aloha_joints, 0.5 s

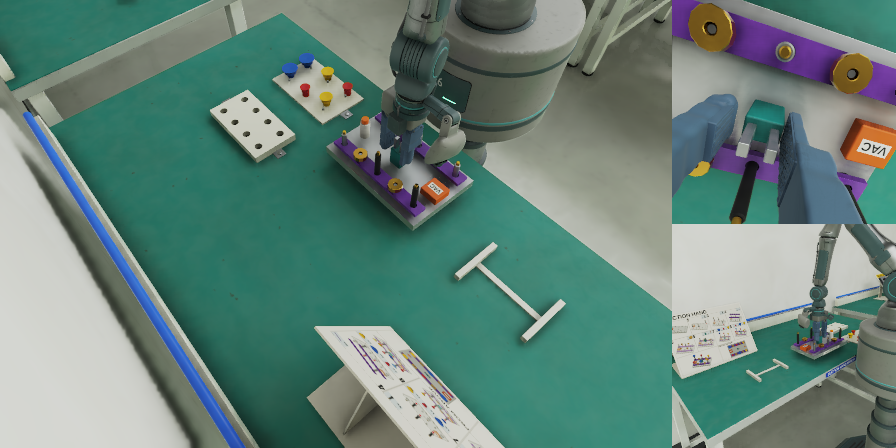R joints -17 35 136 -1 8 17, 382 109 904, 1 0 -100, -2 100 0, 41. Torso joints 281. Base. Camera 872 548 1652, -31 -45 -84, -79 61 -3
[-0.301, 0.609, 2.375, -0.024, 0.143, 0.303, 0.45, 0.281, 0.000, 0.000, 0.000]

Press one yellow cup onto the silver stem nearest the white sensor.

[-0.272, 0.412, 2.388, 0.002, 0.337, 0.193, 0.45, 0.281, 0.000, 0.000, 0.000]
